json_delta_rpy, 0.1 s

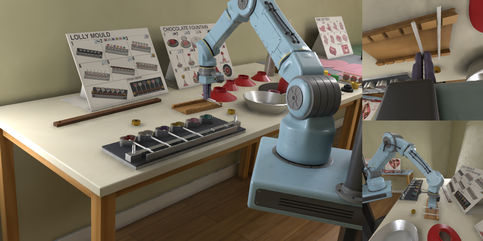R 431 -459 826, -7 5 -100, -55 -83 0, 3. Base. Camera 145 1149 1303, 22 -91 -34, -96 -26 7

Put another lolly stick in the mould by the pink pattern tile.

{"arm": {"position": {"x": -3.5, "y": 18.8, "z": 8.7}, "grip": 0.00}}
